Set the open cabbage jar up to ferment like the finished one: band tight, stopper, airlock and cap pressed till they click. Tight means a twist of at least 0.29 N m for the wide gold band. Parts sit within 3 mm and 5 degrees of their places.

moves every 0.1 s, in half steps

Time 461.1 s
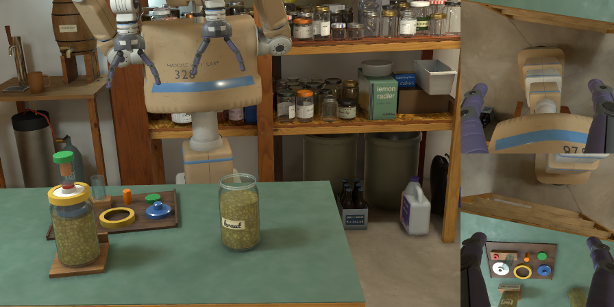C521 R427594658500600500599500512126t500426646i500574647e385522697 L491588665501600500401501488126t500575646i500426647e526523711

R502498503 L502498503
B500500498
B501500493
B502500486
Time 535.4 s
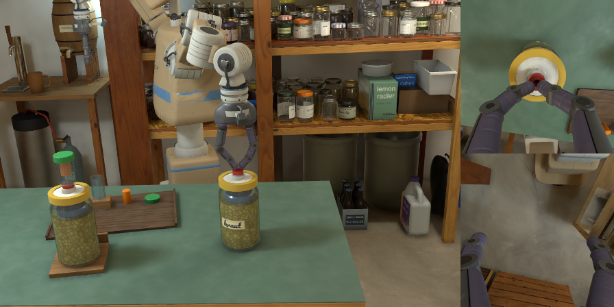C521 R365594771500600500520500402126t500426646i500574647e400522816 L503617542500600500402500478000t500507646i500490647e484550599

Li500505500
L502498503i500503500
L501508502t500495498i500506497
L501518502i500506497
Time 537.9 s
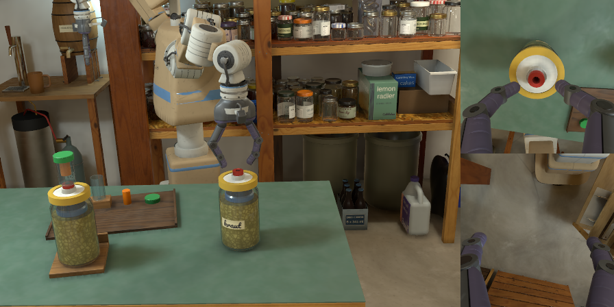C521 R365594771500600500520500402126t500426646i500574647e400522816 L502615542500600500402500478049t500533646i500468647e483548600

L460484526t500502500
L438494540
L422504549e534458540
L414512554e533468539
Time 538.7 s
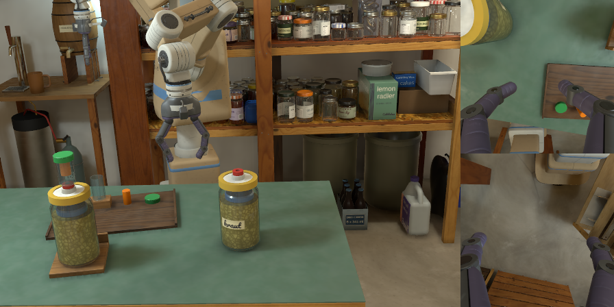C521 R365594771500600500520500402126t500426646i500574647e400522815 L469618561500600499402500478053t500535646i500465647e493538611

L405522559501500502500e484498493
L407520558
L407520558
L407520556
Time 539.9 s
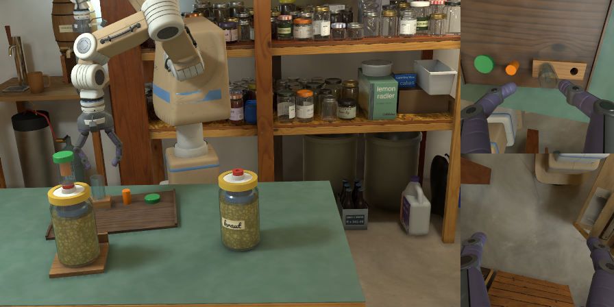C521 R365594771500600500520500402126t500426646i500574647e400522816 L409635596501600499402501478053t500535646i500465647e459541603

L479526515
L492514507
L499502503
hold
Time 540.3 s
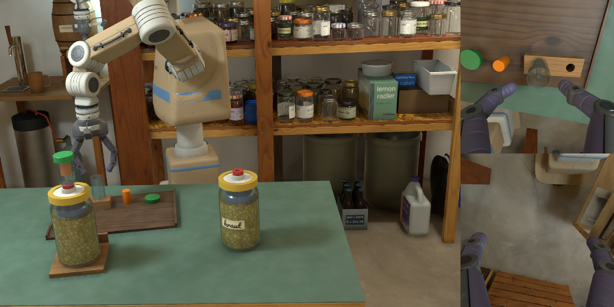C521 R365594771500600500520500402126t500426646i500574647e400522816 L406639598501600500402501478053t500535646i500465647e455543602

hold
L502514499
L500532496498500501500
L499542498
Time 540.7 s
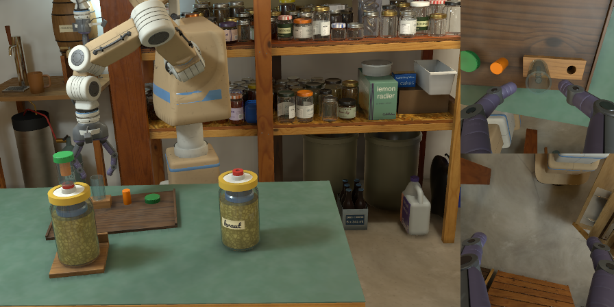C521 R365594771500600500520500402126t500426646i500574647e400522816 L406643597501600500402501478053t500535646i500465647e454545602

L500544500
L501534502499500503500
L502522503
hold
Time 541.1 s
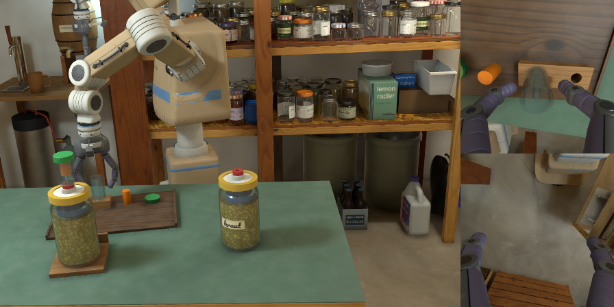C521 R365594771500600500520500402126t500426646i500574647e400522816 L406651597500600500402500478053t500535646i500465647e452549600

L504500502
hold
hold
L501496502t500495500i500505500
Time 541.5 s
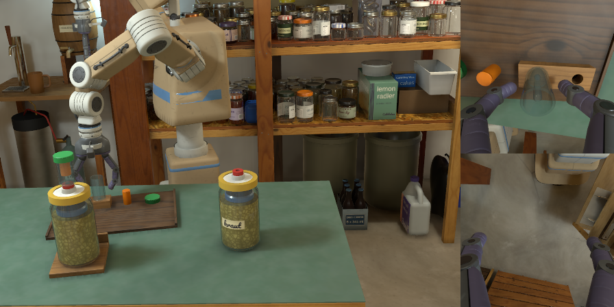C521 R365594771500600500520500402126t500426646i500574647e400522816 L406652597500600500402500478053t500535646i500465647e452549599

hold
L501496502t500495500i500505500
Lt500495500i500505500
Lt500495500i500505500
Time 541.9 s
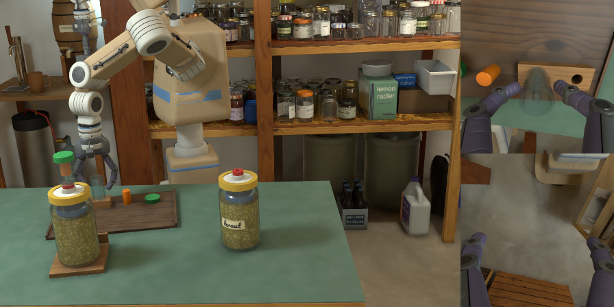C521 R365594771500600500520500402126t500426646i500574647e400522816 L406652597500600500402500478040t500528646i500472647e452549600

Lt500495500i500505500
Lt500495500i500505500
Lt500495500i500505500
Lt500498499i500503499
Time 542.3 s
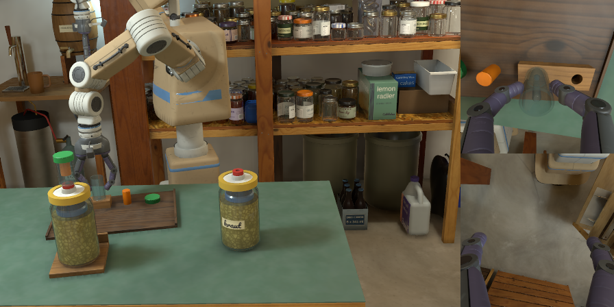C521 R365594771500600500520500402126t500426646i500574647e400522816 L406652597500600500402500478032t500524646i500475647e452549600

Lt500494498i500511497
Lt500489496i500518494
Lt500487496i500520493
L501494502t500486495
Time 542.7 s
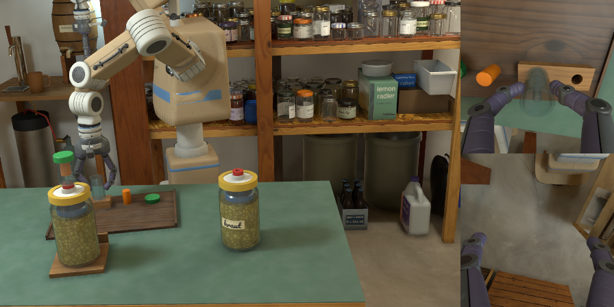C521 R365594771500600500520500402126t500426646i500574647e400522816 L406652597500600500402500478030t500523646i500477646e452549600

L501484502t500486496
L504472502
L505454501t500487496
L511440498
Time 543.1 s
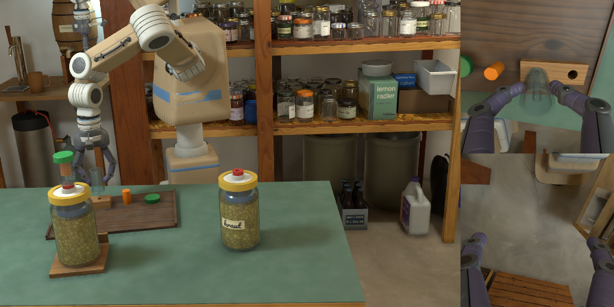C521 R365594771500600500520500402126t500426646i500574647e400522816 L406644596499600500402499478029t500523646i500477646e454546600

L533432485
L555430471
L573438463
L584446457
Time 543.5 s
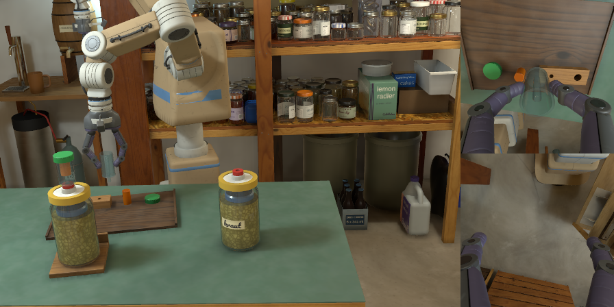C521 R365594771500600500520500402126t500426646i500574647e400522816 L418631590499600500402499478029t500523646i500477646e468542602

L589452454
L592456454
L592460454e546468533
L592458452e535462539
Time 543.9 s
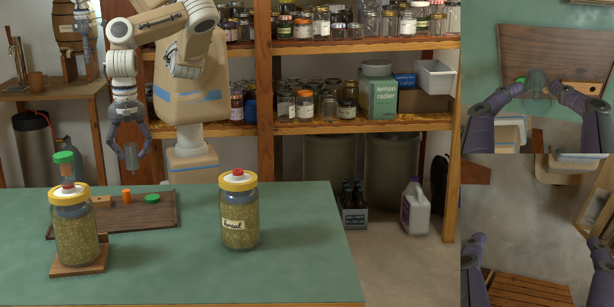C521 R365594771500600500520500402126t500426646i500574647e400522816 L437622579499600500402499478029t500523646i500477646e483538606

L592456452
L592456452
L591458453
L591458453
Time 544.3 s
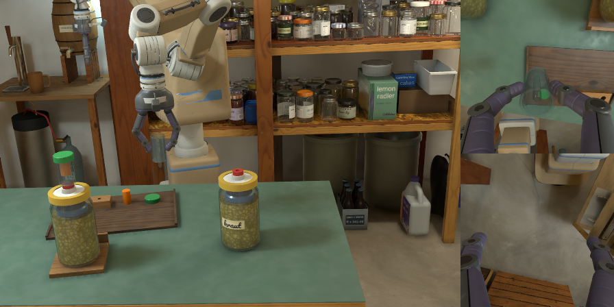C521 R365594771500600500520500402126t500426646i500574647e400522815 L457614568499600500402499478029t500523646i500477646e489533613

L589458454
L587458455
L587460455
L589460454
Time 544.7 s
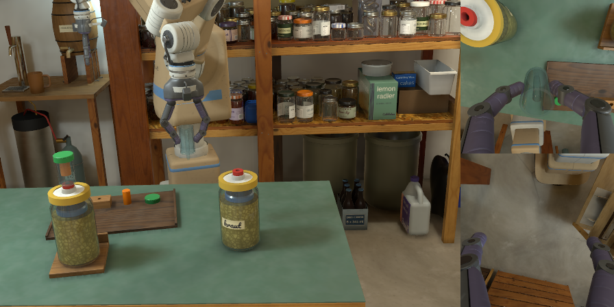C521 R365594771500600500520500402126t500426646i500574647e400522816 L476605557498600500402499478029t500523646i500477646e487531614

L591460453
L589464454
L587472455
L582486458
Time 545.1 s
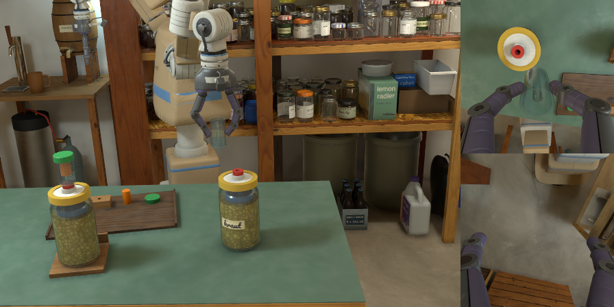C521 R365594771500600500520500402126t500426646i500574647e400522816 L495599546499600500402499478029t500523646i500477646e478536607

L563508469499500498500
L543526479
L524530490
L511524498499500498500
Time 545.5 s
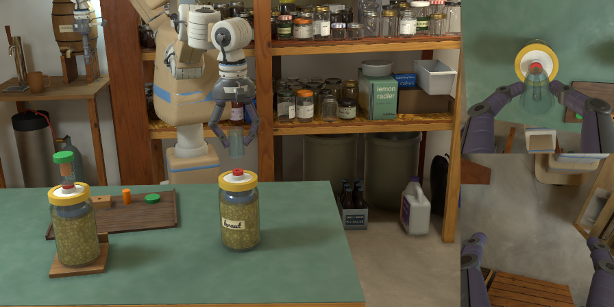C521 R365594771500600500520500402126t500426646i500574647e400522816 L503605542499600501402500478029t500523646i500477646e481545601

L501512502
hold
hold
hold
L502502503
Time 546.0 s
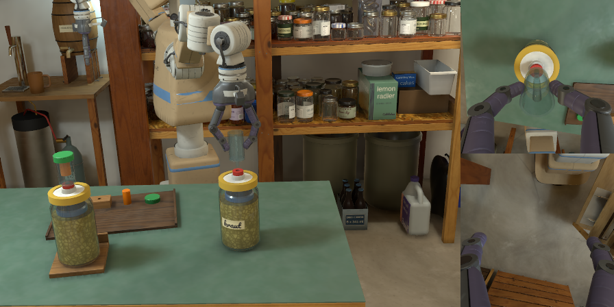C521 R365594771500600500520500402126t500426646i500574647e400522816 L502606541500600500402500478029t500523646i500477646e481545601

L502506503
L502512503
L502514503
L502514503
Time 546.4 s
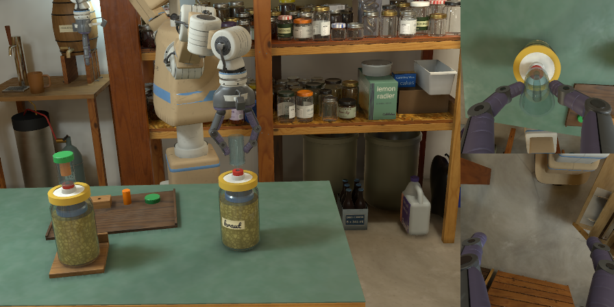C521 R365594771500600500520500402126t500426646i500574647e400522816 L503609542500600500402500478029t500523646i500477646e482546601

L502512503
L502510503
L502506503
L502502503
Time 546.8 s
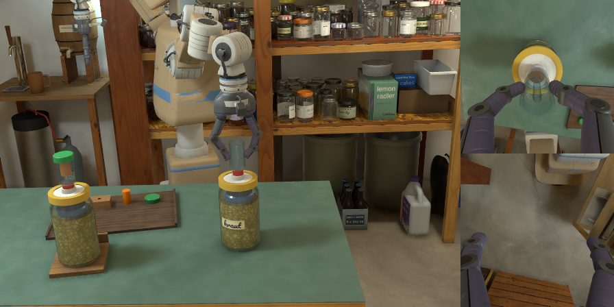C521 R365594771500600500520500402126t500426646i500574647e400522816 L503612542500600500402500478029t500523646i500477646e483546601

hold
hold
hold
L501500502t500479491i500531486
L501504502t500468484i500544474
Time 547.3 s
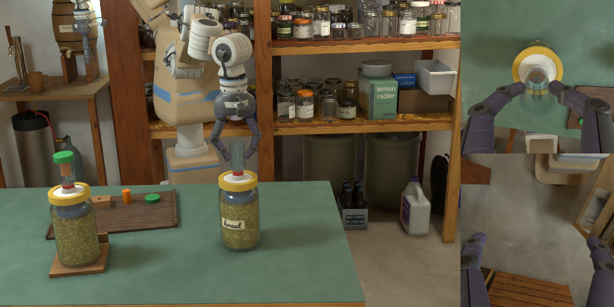C521 R365594771500600500520500402126t500426646i500574647e400522816 L503612541500600500402500478029t500523646i500477646e483546601

L501510502t500467483i500546473
L499514503
L498520501503500501500
L500528500
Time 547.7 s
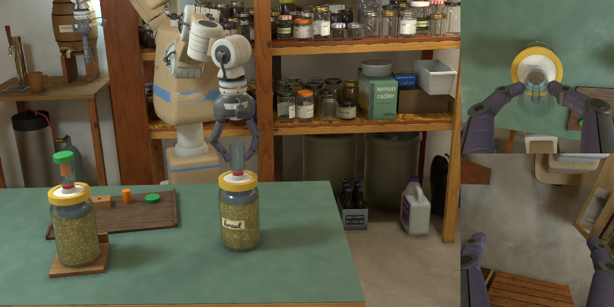C521 R365594771500600500520500402126t500426646i500574647e400522815 L502613541500600500402500478027t500521644i500477646e483547600

L500532500
L499534498
L501534497504500502500
hold
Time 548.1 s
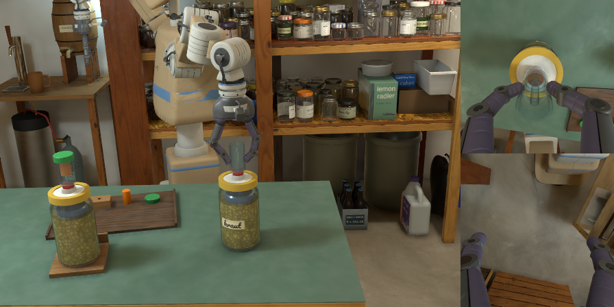C521 R365594772500600500520499402126t500426646i500574647e400522815 L502614542500600500402500478027t500520644i500476645e483548600

L502530499
hold
hold
L502512499501500502500t500484494i500527490
L501498502t500499500i500501501
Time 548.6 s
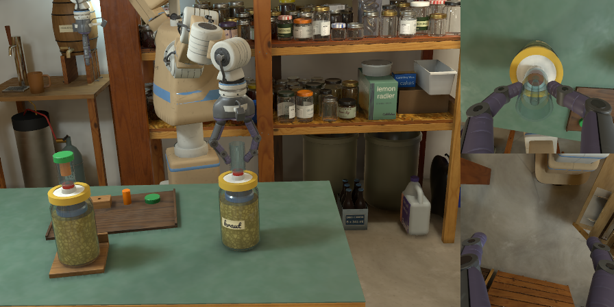C521 R365594771500600500520500402126t500426646i500574647e400522815 L502614542500600500403500478028t500520644i500475646e483548600

L501494502500500500500t500502500i500499500
L501492502t500504500i500497500
L502482503t500509500i500494500
L502466503t500510501i500493500
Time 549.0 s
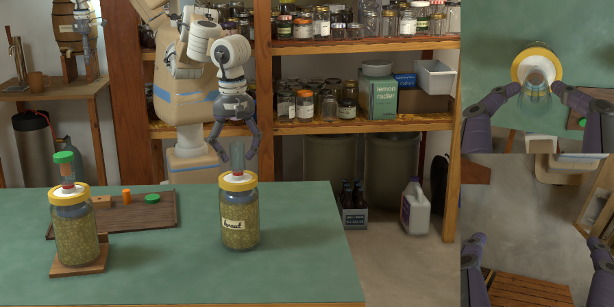C521 R365594770500600500520500402126t500426646i500574647e400522815 L502612541500600500403500478041t500528644i500470646e483546601

L500446504i500495500
L500432504i500498500
L500430507498498501500t500501501
L495438510t500501501
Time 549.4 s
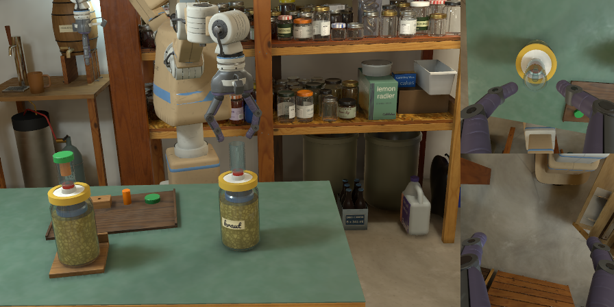C521 R365594771500600500520500402126t500426646i500574647e400522816 L502600541500600500403500477049t500533645i500467646e480544602

L479458520501496502500
L462484530
L446510542500496500500
L434530554500496500500
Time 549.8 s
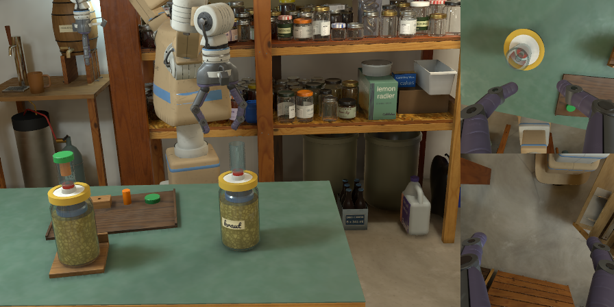C521 R365594771500600500520500402126t500426646i500574647e400522816 L492597548500600500403500474050t500534646i500467646e478535608

L427542560e546470538
L425548561501498502500
L427550558
L427550558500496500500
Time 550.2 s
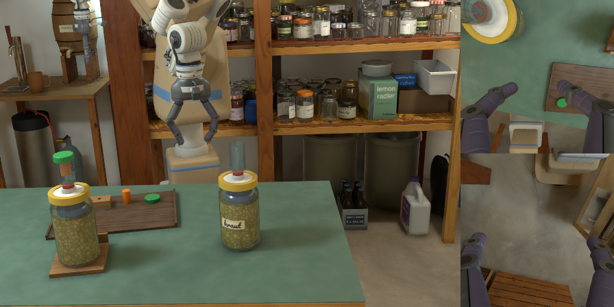C521 R365594771500600500520500402126t500426646i500574647e400522815 L476608561500600500404500473050t500534646i500467646e490531615

L426550559
L423552558501498502500
L423552558501498502500
L426552559501496502500
